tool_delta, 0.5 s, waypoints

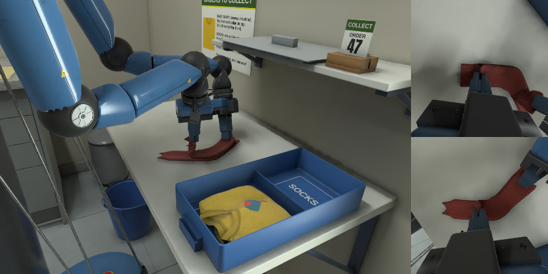R -30 369 758, -2 97 24, 97 -3 23, 2. L 75 407 842, 11 93 -36, -63 -22 -75, 4. Base. Camera 1257, 1 44 90, 100 -1 0

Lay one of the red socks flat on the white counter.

R496522512494503486498 L500500500500500500499 B500500500
